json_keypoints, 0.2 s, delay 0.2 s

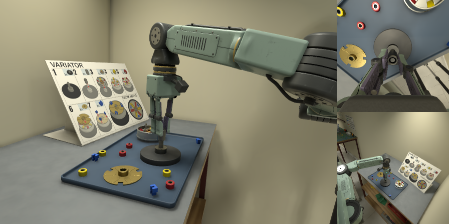R 598 278 96, 0 0 -100, -29 -96 0, 22. Base. Camera 263 764 273, 53 -82 -22, -83 -55 5
{"arm": {"points": [598.2, 277.7, 215.8, 604.2, 298.0, 95.9, 592.1, 258.1, 95.8]}, "base": [0.0, 0.0, 0.000]}

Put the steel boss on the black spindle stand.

{"arm": {"points": [598.9, 277.7, 193.6, 603.7, 293.7, 73.6, 594.0, 261.9, 73.6]}, "base": [0.0, -0.1, 0.000]}
